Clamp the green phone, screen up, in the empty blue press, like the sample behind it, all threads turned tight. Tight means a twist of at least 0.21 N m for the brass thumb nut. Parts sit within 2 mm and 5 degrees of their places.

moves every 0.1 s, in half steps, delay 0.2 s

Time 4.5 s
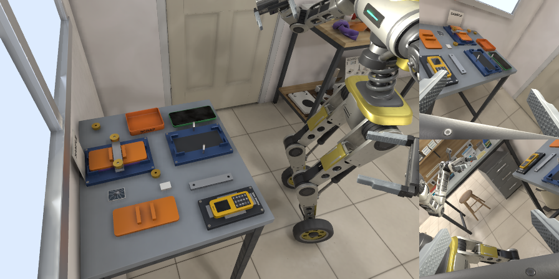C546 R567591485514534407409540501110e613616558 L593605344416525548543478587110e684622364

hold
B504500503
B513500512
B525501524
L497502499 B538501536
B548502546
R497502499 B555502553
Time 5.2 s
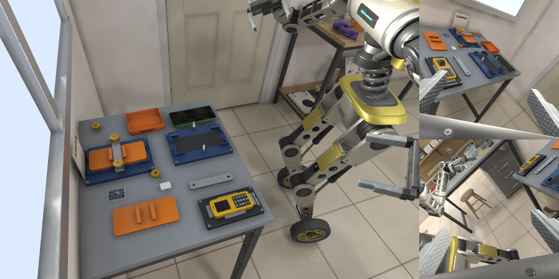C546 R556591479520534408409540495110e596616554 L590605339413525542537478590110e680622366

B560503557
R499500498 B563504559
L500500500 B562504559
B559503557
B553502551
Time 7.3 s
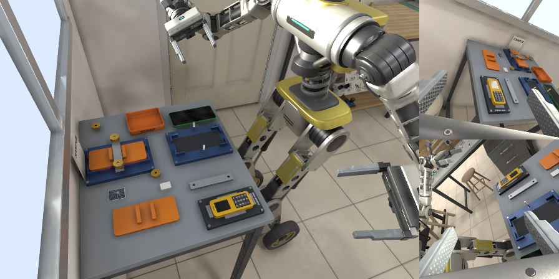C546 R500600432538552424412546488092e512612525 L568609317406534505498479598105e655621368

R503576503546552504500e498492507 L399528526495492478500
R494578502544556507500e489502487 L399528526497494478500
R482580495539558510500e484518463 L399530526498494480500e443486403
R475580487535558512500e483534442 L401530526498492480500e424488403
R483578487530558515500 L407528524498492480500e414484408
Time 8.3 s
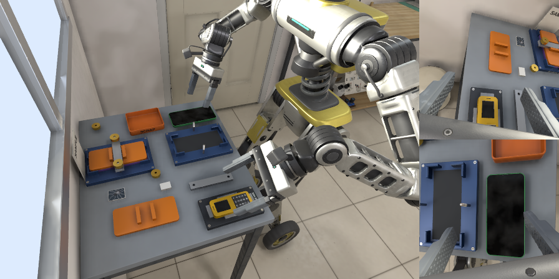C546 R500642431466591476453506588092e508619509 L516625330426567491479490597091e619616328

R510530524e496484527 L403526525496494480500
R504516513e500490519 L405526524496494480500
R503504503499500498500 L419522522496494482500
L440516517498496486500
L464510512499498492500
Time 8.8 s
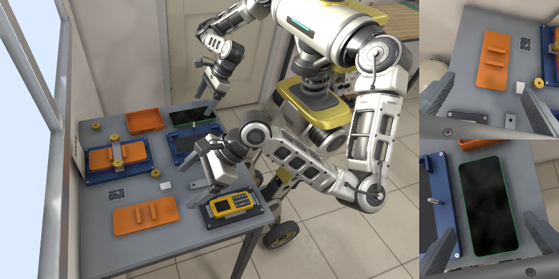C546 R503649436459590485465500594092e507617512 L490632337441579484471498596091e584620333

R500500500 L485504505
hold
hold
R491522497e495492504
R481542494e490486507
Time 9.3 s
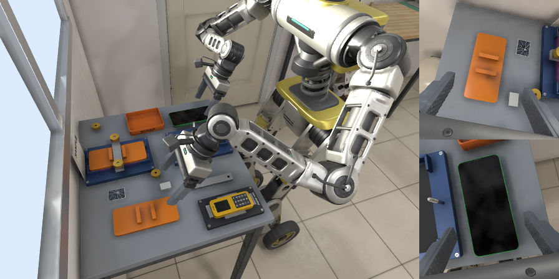C546 R503649436459590485465500594092e507617512 L484634339445582483470500595091e578619335

R479544492e496492506
R483534493e501500504
R491522497
R496510499
hold
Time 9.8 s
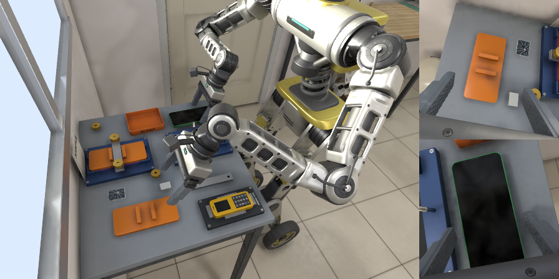C546 R499659434459590485465500594092e506615513 L484634339445582483470500595091e578619335

R500502500
R500500500500500500460
R500500500500500500460
R500500500500500500460
R500500500500500500490
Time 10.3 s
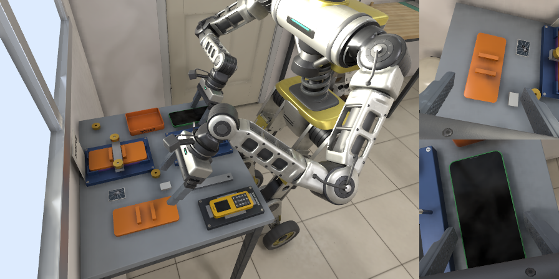C546 R499659434459590485465500594076e506615513 L484634339445582483470500595091e578619335

R500500500500500500490
R500500500500500500490
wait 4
R500478500
R499456498
R500438494e476480485
R504430486e461468471
R507438464e452466444
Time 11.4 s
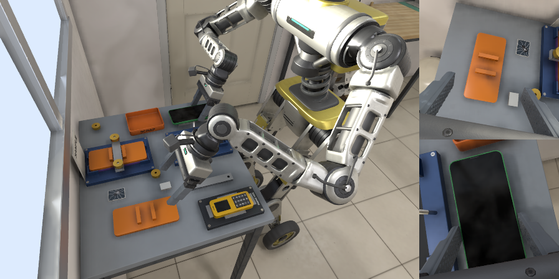C546 R499653434459590485465500594076e503613511 L484634339445582483470500595091e578619335

R513454441e455468418
R517476421e459466400
R517494410500502500500e464460394
R519506408e474456393
R518512414e483454402
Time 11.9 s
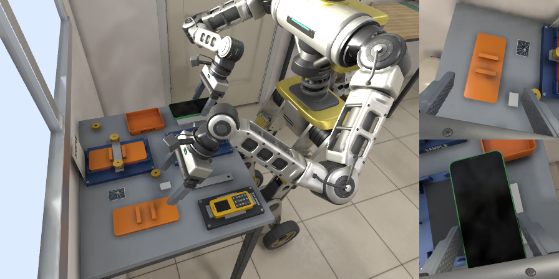C546 R502641419459590485465500594076e492603488 L484634339445582483470500595091e578619335

R513528437498500501500e495470432
R508542460e507498462 L500500500
R505544482e510514484
R503536495
R500520500
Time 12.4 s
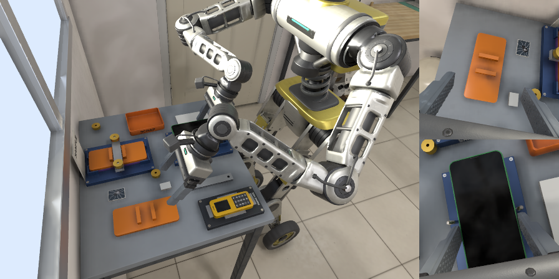C546 R505649402459590486466500594076e491598472 L484634339445582483470500595091e578619335

hold
hold
hold
R501500502
R499504503500502500500
R498508501
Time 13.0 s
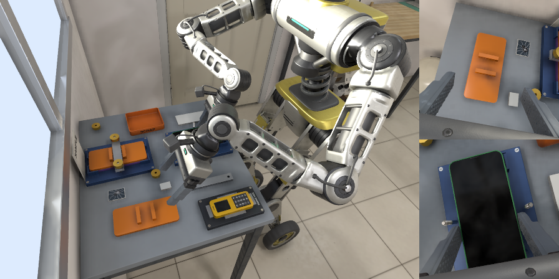C546 R505653402459590485466500594076e492600472 L484634338445582483470500595091e578619335

R500508500
R502510499
R502510499
R500512500
R498512501
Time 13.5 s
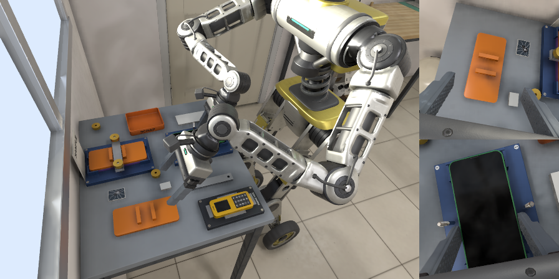C546 R505655402459590485467500594076e492601472 L484634338445582483470500595091e578619335

R501510502
R500508500
hold
R500502500
hold
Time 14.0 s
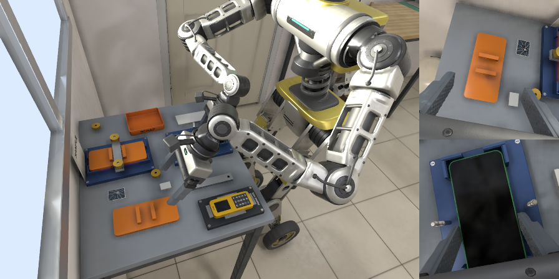C546 R505658402459590486467500594076e493602472 L484634338445582483470500595091e578619335

hold
R500500500
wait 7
R500500500500500500510
R500500500500500500509
hold
hold
hold
hold
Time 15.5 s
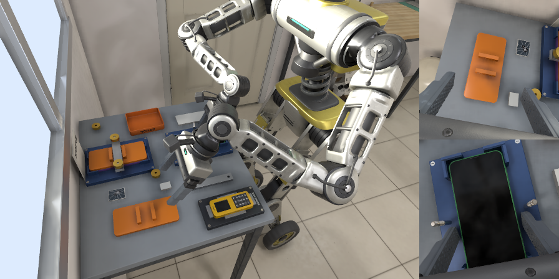C546 R505658402459590486467500594085e493602472 L484634338445582483470500595091e578619335

R500476500 L502524499
R498450501500500500460 L500550500
R486432502 L491566497
R469430508499500503500 L479566494
R437444514498500507500 L477554493
R408462521495498512500 L479538494
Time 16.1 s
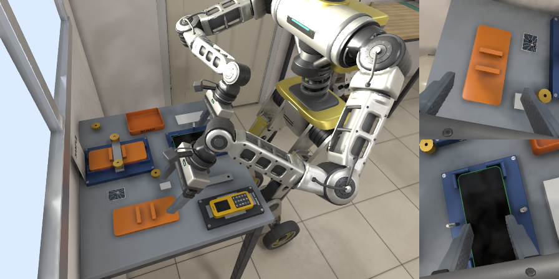C546 R502645403458590485467500594045e490596474 L482646338445582483470500595091e580622337

R394478524495498512500 L486520496
R390486525495498512500 L496506499
R388490526496498514500
R390490525494498514500e498478551
R390490525494498513500
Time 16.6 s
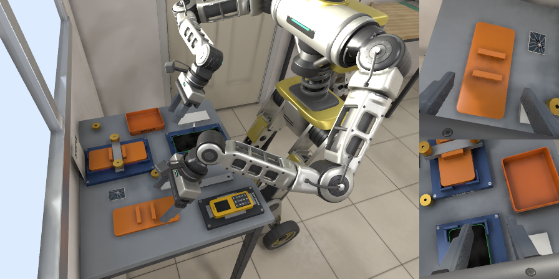C546 R474638409449584481465500594045e487589490 L479652337445582483470500595091e579623339

R390488525495498512500
R390488525496498514500
R390488525494498514500
R394490524495498512500
R402490523495498512500
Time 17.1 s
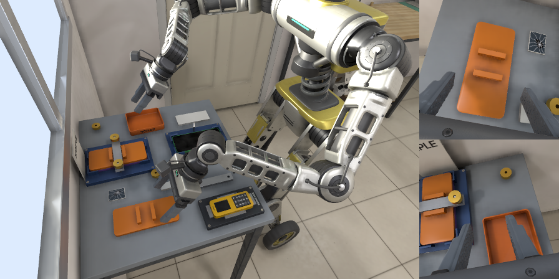C546 R444635416440576476464500593045e487585500 L479652337445582483470500595091e579623339

R424492518497500509500e499492504
R447494513498500507500e498492501
R474496504
hold
hold
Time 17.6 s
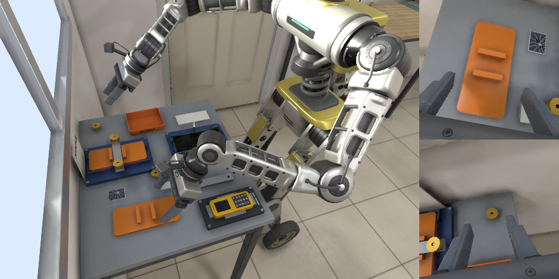C546 R425633420435571474463500593045e487584501 L479652337445582483470500595091e579623339

hold
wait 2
L488520495500498500500
L478538490
L475542489
L479534492
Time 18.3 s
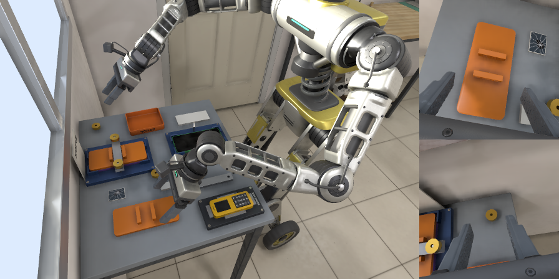C546 R426633420434571474463500593045e487584501 L477655336446582482469500595091e577623340

L486520496
L493508498
L497502499
hold
hold
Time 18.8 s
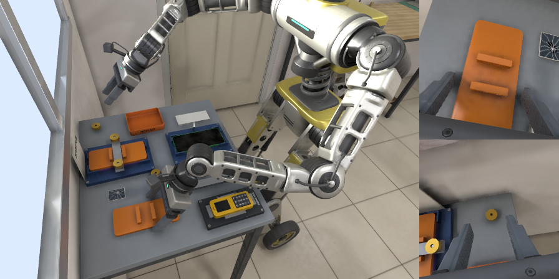C546 R426633420434571474463500593045e487584501 L473661335445582482469500595091e575623342

L502500499500500500460
L502500499500500500460
L500502500500500500460
L500502500500500500490
L500500500500500500490
L500500500500500500490
hold
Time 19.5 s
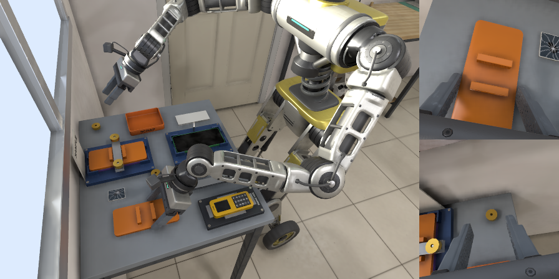C546 R426633420434571474463500593045e487584501 L473661334445582482469500595075e575623342

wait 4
L500476500
L500450500
L501428504
L506422513
L515430535e496480482
L528448560e503490489
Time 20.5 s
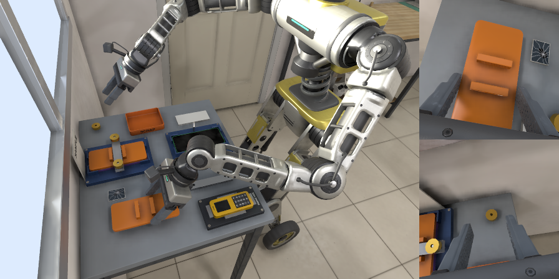C546 R426633420434571474463500593045e487584501 L474649335445582482469500595075e573620339

L539476582e509506501
L544496591500498500500e509508501
L545502595e505500496
L546502597e496488493
L545502599e485482492
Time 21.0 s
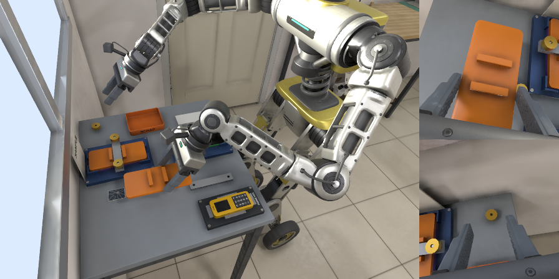C546 R426633420434571474463500593045e487584501 L483641355445582481468500595075e575620338

L547504598502500499500e473478494
L546504597e463476502
L546502597e455474510
L545502599500498500500e444474522
L543508593e440476530
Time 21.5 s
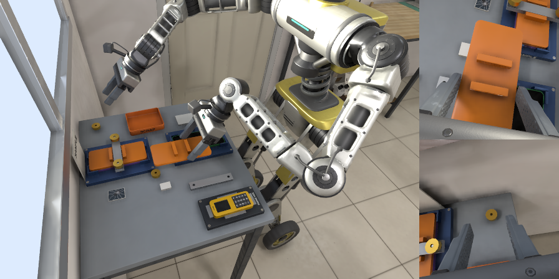C546 R426633420434571474463500593045e487584501 L495641381445582481468500595075e567614337

L535524577e452480528
L526542555e467486521
L516548529e482488508
L505542509e491488499
L500524500e497492497
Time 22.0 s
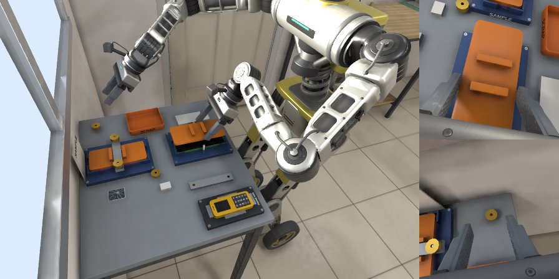C546 R426633420434571474463500593045e487584501 L505648401445581481467500594075e556609344

hold
hold
hold
L500500500
L501504497e495492497
L501508497e494490496
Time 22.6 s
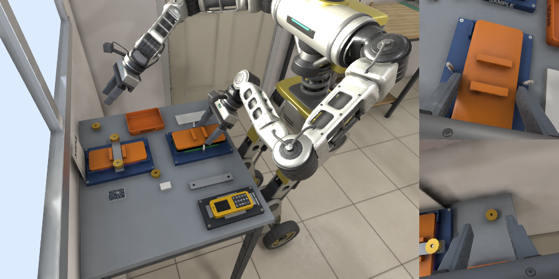C546 R426633420434571474463500593045e487584501 L505652402445582481467500594075e556608343

L499510498e496492499
L500510500e498494501
L500510500e498496501
L500508500e498498501
hold
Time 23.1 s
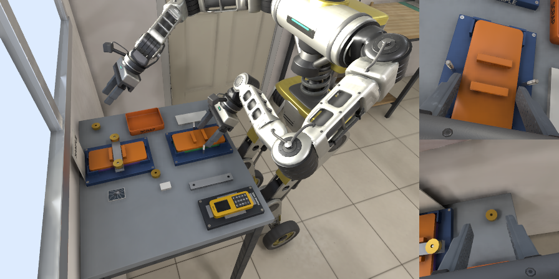C546 R426633420434571474463500593045e487584501 L505655401445582481467500594075e555606343

hold
L500500500
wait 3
L500500500500500500510
hold
hold
